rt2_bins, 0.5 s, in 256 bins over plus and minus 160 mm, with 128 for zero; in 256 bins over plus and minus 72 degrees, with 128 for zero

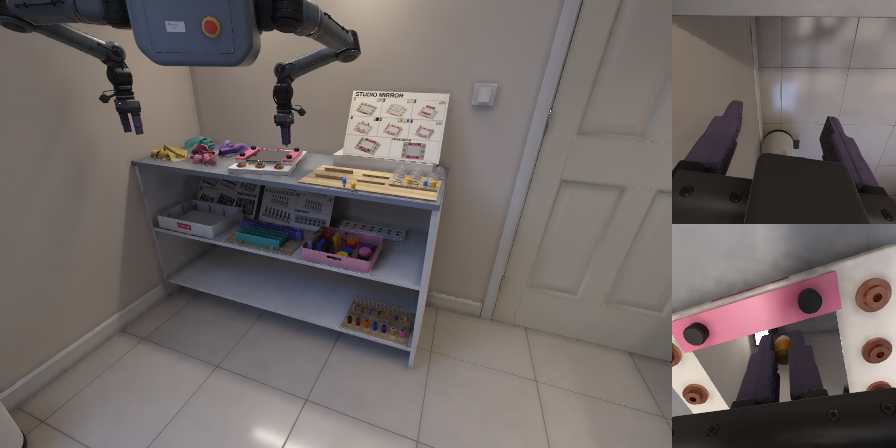R 369 -181 936, 0 -1 -100, -97 26 0, 15. L 301 450 991, 0 0 -100, -53 -85 0, 76. Base. Camera -1108 -375 1239, 90 -2 -44, -2 -100 1

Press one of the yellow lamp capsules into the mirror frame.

0 206 182 128 128 128 145 255 128 128 128 128 128 128 48 128 128 128
